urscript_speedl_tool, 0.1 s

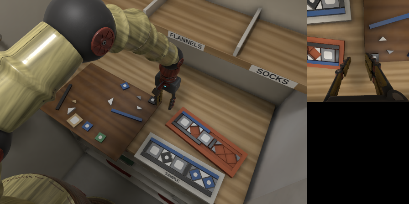R 77 783 525, 0 100 0, -83 0 55, 49. Base. Camera 845, 3 83 56, 100 -3 0

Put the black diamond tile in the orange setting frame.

speedl(in_tool([-0.030, 0.163, 0.023, -0.08, 0.00, -0.12]), a=5)
rq_move(161)
set_base([0.000, 0.000, 0.00])
